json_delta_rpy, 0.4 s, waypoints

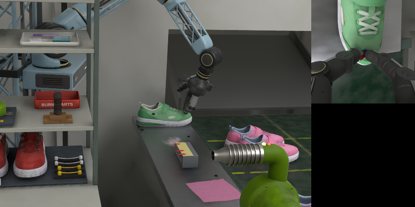R 640 174 84, -33 23 -92, -12 95 28, 6, tips 0 -16 176, 30 125 157, 0 13 178, -30 125 157. Base. Camera 610 -2107 802, -5 95 -30, 100 6 4

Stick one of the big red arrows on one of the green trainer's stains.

{"arm": {"position": {"x": -0.7, "y": -0.3, "z": -2.1}, "rotation": {"roll": 0.4, "pitch": 0.3, "yaw": 0.0}, "thumb": {"thumb_x": 0.0, "thumb_y": -0.1, "thumb_z": 0.3}, "index": {"index_x": 0.0, "index_y": -0.2, "index_z": 0.2}, "middle": {"middle_x": 0.0, "middle_y": 0.1, "middle_z": -0.3}, "ring": {"ring_x": 0.0, "ring_y": 0.1, "ring_z": -0.1}}}
